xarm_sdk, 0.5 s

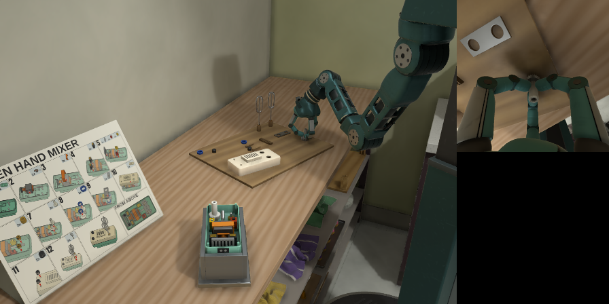R 528 -54 24, 0 0 -100, -77 -64 0, 8, tips 0 -12 136, 12 7 136, -10 6 136. Base. Camera -552 998 702, 75 -49 -45, -55 -84 -1
arm.set_servo_cartesian([528.2, -53.8, 23.6, -179.9, -0.1, -50.3])
arm.set_gripper_position(48)
arm.move_thumb(0.0, -12.3, 135.5)
arm.move_index(11.5, 6.7, 136.0)
arm.move_middle(-10.2, 5.9, 136.2)
base.move(0.0, 0.0, 0.0)

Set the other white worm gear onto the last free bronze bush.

arm.set_servo_cartesian([528.1, -53.9, 47.4, -179.9, -0.1, -50.3])
arm.set_gripper_position(88)
arm.move_thumb(0.0, 9.6, 115.8)
arm.move_index(-16.5, -9.3, 103.1)
arm.move_middle(17.8, -10.1, 103.3)
